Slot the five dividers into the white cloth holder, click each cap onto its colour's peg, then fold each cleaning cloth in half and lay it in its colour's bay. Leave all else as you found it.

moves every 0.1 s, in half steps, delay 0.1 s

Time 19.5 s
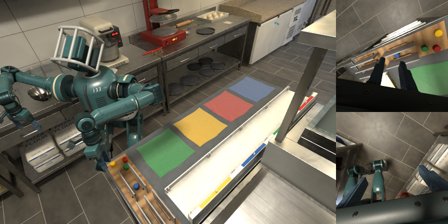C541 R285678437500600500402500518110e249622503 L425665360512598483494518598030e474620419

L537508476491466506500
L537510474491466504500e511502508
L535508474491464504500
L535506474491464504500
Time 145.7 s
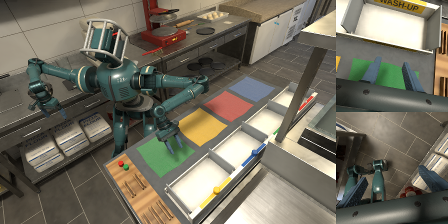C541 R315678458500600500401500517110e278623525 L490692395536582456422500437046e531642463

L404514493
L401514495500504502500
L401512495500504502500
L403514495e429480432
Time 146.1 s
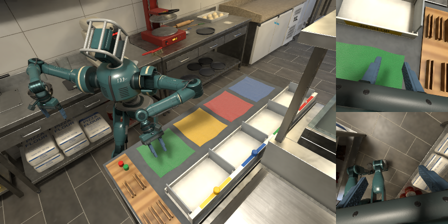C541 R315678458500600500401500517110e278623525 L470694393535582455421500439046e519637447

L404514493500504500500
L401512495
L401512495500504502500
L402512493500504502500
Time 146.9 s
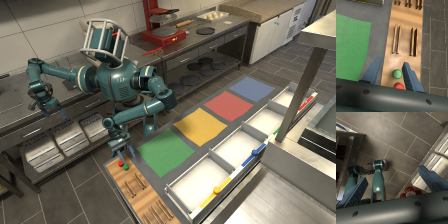C541 R315678458500600500401500517110e278622525 L430700390533582454418501443046e484636426

L470504499
L488502498500502500500
hold
L500500500
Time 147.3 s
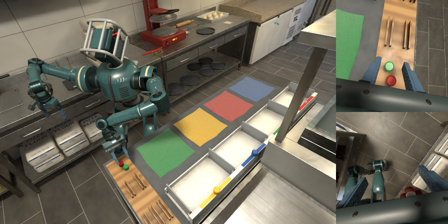C541 R315678458500600500401500517110e278623525 L426700389533582454418501443046e480636425

L502500500
L502508500
L500518500502500500500
L500528500
L502534498500500500500
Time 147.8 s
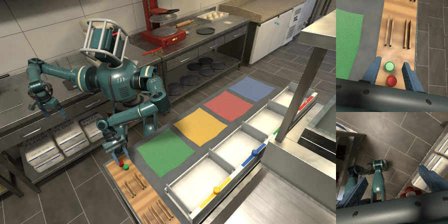C541 R315678458500600500401500517110e278623525 L426703390532583454418501443046e480638425

L502538500
L500540500
L500538500
L500538500
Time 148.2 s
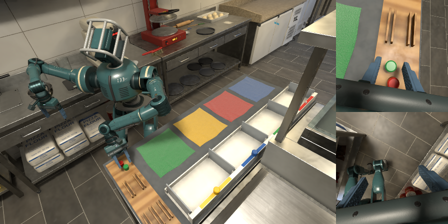C541 R315678458500600500401500517110e278623525 L427711389533583454418501443046e479643424

L500532502
L500524500
L500512500
L500504500
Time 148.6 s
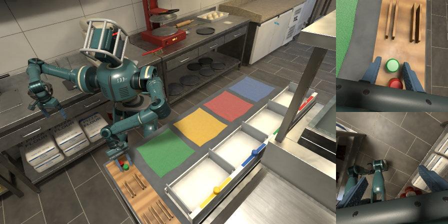C541 R315678458500600500401500517110e278623525 L427717389533583454418501443046e478645423

hold
L500500500500500502460
L500500500500500502460e500494500
L500500500500500500460
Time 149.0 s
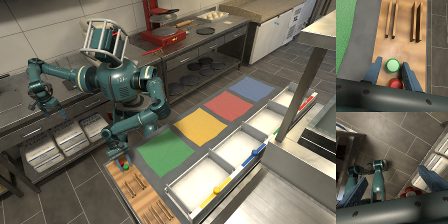C541 R315678458500600500401500517110e278622525 L427717390532583454418500443033e479645424

L500500500500500500467
L500502500500500500500
hold
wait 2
L504478501
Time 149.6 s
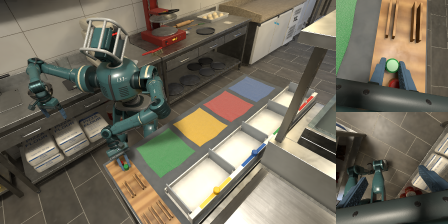C541 R315678458500600500401500517110e278622525 L427717390532583454418500443027e478645423

L508454499
L513426498
L519414497
L531418497
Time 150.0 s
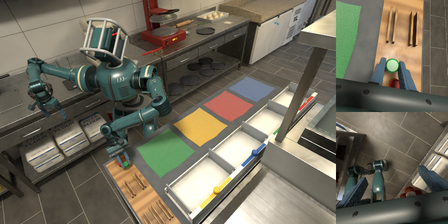C541 R315678458500600500401500517110e278622525 L428706389532583454417500443027e483638425

L549438501
L573464503500498498500e566478530
L589484504500496498500e577488536
L597492505500496500500e584498543
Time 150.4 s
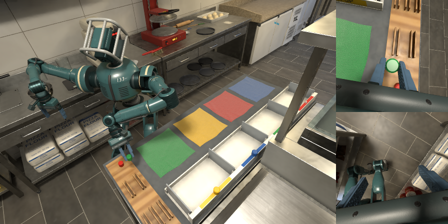C541 R315678458500600500401500517110e278623525 L440695390532583454418500443027e496633431

L597492505498496500500
L599496505500496500500
L597494505500496500500
L599494505500496498500
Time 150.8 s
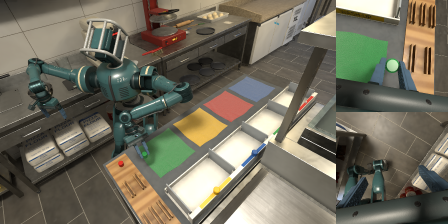C541 R315678458500600500401500517110e278623525 L460693391533583455419500441027e514636443

L599494505500496498500
L599494505e565518570
L599494505500496500500e560520574
L599492505
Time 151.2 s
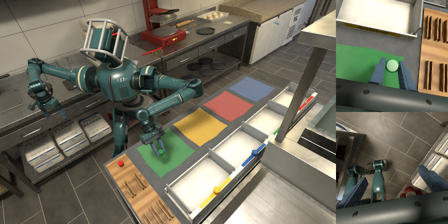C541 R315678458500600500401500517110e278622525 L481692393534583455421500439027e527640457

L599494505500496500500
L597494505
L597494505500496498500
L599496505
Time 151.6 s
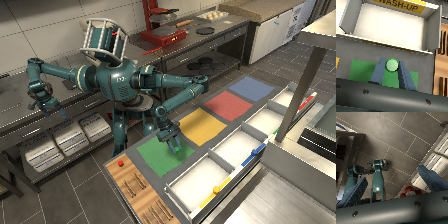C541 R315678458500600500401500517110e278622525 L501691394535583456422500437027e536647473

L598498507498496500500
L598502509498496500500
L598502509500496498500
L598504507500496498500e506530548
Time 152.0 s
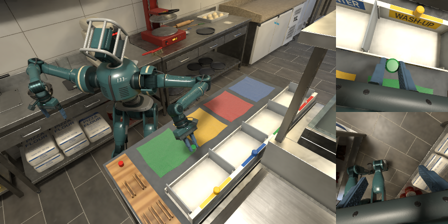C541 R315678458500600500401500517110e278622525 L522691396537582457424500435027e539653486

L598504507500496500500
L596502509
L596502509500496500500
L596504509
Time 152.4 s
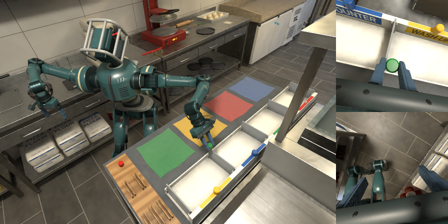C541 R315678458500600500401500517110e278622525 L542692398537583458425500434027e540658494

L598502507498496498500
L598502509498496498500e500512514
L598502509e499512506
L598502507500496500500
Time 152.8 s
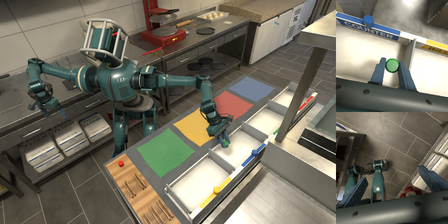C541 R315678458500600500401500517110e278622525 L562692400539582459427500432027e540660497

L596504509
L578502506
L558502506500498500500
L532500504
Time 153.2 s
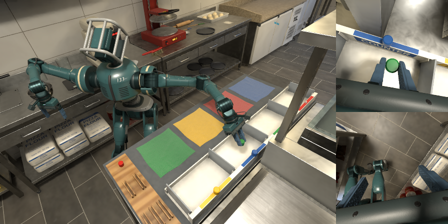C541 R315678458500600500401500517110e278622525 L580693402539583460428500431027e540659496

hold
L500498498
hold
hold
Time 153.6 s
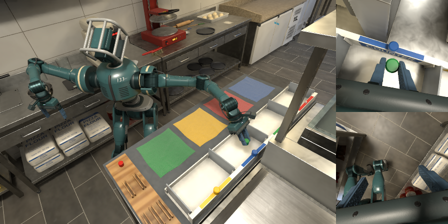C541 R315678458500600500401500517110e278622525 L583693403540583460428500430027e540658495

B497503500
B490508500
B483514500
L502502502498500500500 B476520500
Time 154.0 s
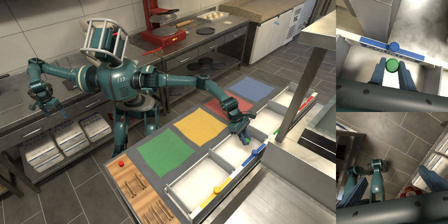C541 R317678460500600500401500517110e282622527 L585693404540583460428501430027e544658498

B470525500
B465530500
L502500502 B461533500
B458536499
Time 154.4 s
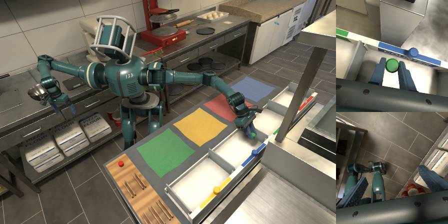C541 R330678471500600500401500517110e296622539 L598693415540582460429500430027e558659510

B457537499
B456537500
B457536500
B458535500
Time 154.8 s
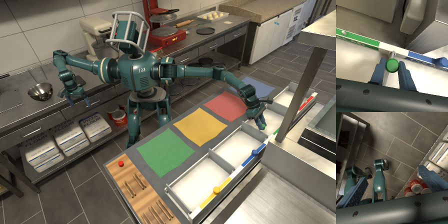C541 R349678486500600500402500517110e314622555 L617693430540582460428500430027e576659525

B461533500
B465530500
B470525500
B476520500
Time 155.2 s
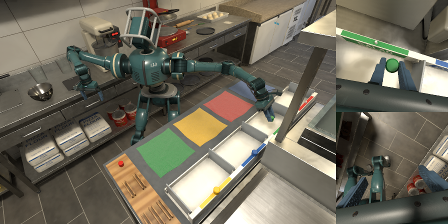C541 R365678500499600500402500517110e329622567 L633693443540582459428500430027e591659538

B483515500
B490509499
hold
hold
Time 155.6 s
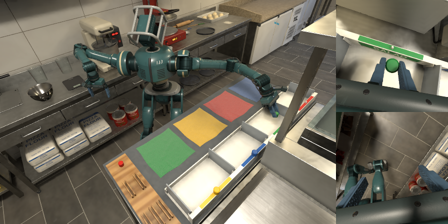C541 R371678505499600500402499518110e335622571 L639693449539582459428500430027e596659542

hold
hold
hold
hold
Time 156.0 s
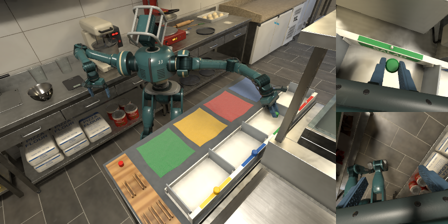C541 R371678505500600500402500518110e334622571 L639693448540582459428500430027e596659542

hold
L505504497
L507510493
L512514488
L517518487
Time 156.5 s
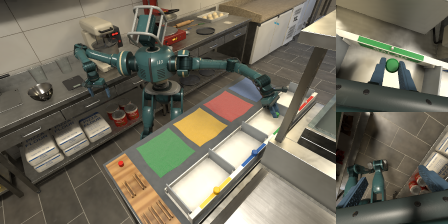C541 R371678505500600500402500518110e334622571 L640694447540582459428500430027e596658540

L519520485
L517520487498498500500
L514516488
L510510492
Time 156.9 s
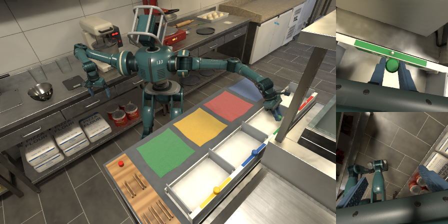C541 R371678505500600500402500518110e334622571 L644698445540582459429500430027e596656537

L505506495
hold
hold
hold
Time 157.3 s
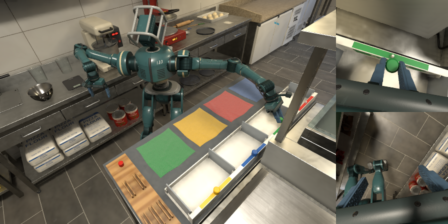C541 R371678505500600500402500518110e334622571 L645700444540582459429500430027e596656536

L502500498
L505500495
L508500491
L508500491
L508500491
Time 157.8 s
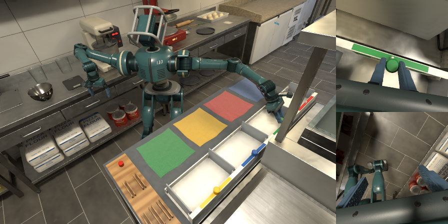C541 R371678505500600500402500518110e334622571 L646700442540582459429500430027e596655534

L508500491
L508500491
L508500491
L510500492
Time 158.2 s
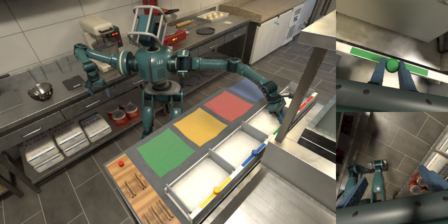C541 R371678505500600500402500518110e334622571 L648700441540582459429500430027e595653531

L508498491
L505500493
L503504496
L502508498
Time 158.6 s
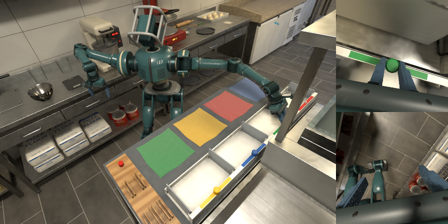C541 R371678505500600500402500518110e334622571 L649700439540582459429500430027e595652529

L500508500
L500508500
L500508500
L500508500
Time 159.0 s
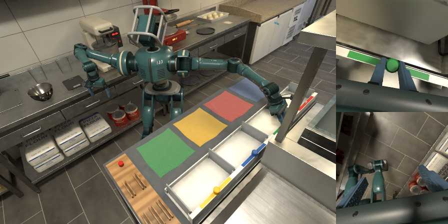C541 R371678505500600500402500518110e334622571 L649702439540582459429500430027e595652529

L500506500
L500506500
L500508500
L500508500
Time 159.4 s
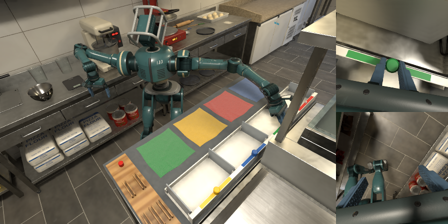C541 R371678505500600500402500518110e334622571 L649703439540582459429500430027e595652529

L500506500
L500506500
L500508500
L500510500
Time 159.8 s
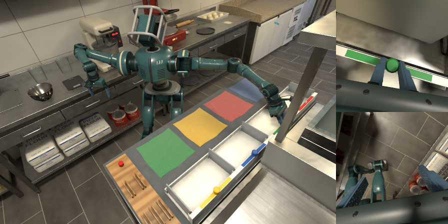C541 R371678505500600500402500518110e334622571 L649704439541582459429500430027e595652529

hold
L500502498500500500500
hold
hold
hold
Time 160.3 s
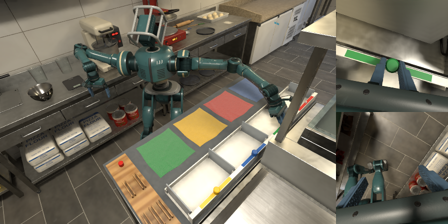C541 R371678505500600500402500518110e334622571 L649704439541581459429500430027e595652529

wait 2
L500506500502500500500
L500510500
L500514500
L500518500
L500520500
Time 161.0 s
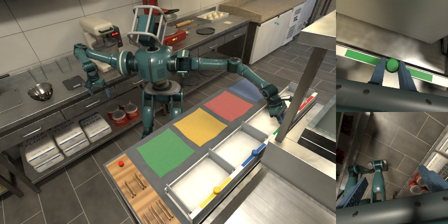C541 R371678505500600500402500518110e334622571 L649704439541581459429500430027e595652529

L500524500
L500526500
L500530500
hold
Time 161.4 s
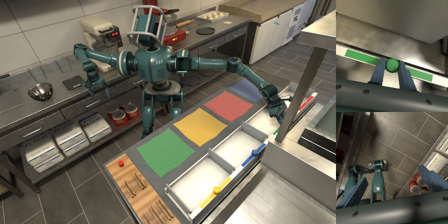C541 R370678506500600500402500517110e334622571 L649704439542581458429500429027e595652529

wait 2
L500524500
L500516500
L500510500
L498504500
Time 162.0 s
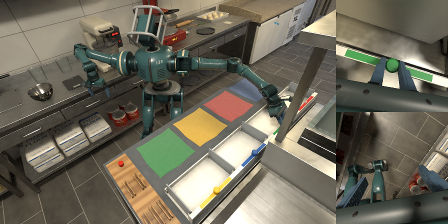C541 R371678505500600500402500518110e334622571 L649704439541581459429500429027e595652529

L498502498
L498498498
hold
hold
hold
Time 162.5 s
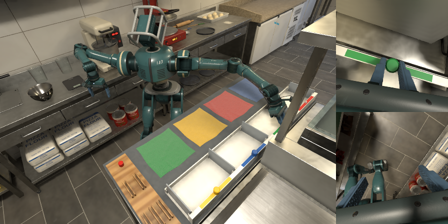C541 R371678505500600500402500518110e334622571 L649704439541582460429500429027e595652529

L498500500500502500520
L498502500
hold
hold
hold
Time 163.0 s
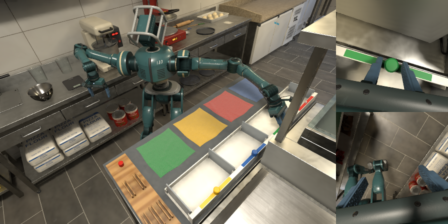C541 R371678505500600500402500518110e334622571 L649704439540582459429500430047e595652529

hold
hold
hold
L492484509
L480464519
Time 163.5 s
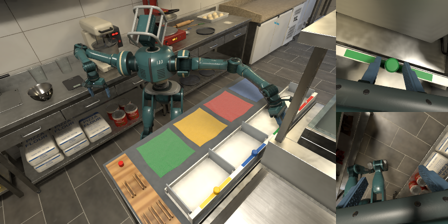C541 R371678505500600500402500518110e334622571 L648703439540582459428500430047e595653530

L465448524502502500500
L449446521500504502500
L428462507500508500500
L411482496500512500500
